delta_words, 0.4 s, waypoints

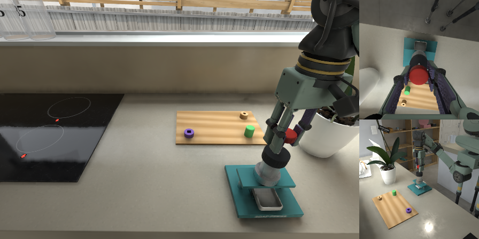R 221 253 265, 1 100 0, -99 1 -13, 37. Base. Head 16 37. Camera 453, 0 61 80, 100 0 0

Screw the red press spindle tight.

R right 0 tipaway 0 close 37 B500500500 E500500
